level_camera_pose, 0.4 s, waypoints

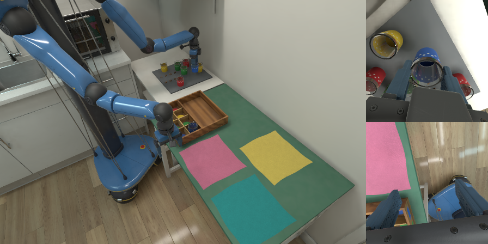R -112 759 580, 0 100 0, -86 0 -51, 94. L 33 794 1365, 0 100 0, -27 0 -96, 53. Base. Camera 920, -5 71 70, 100 7 0
R472690395500600500414500449094 L508699591500600500473500404053 B500500500

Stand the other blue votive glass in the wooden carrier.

L507690584500600500473500404048
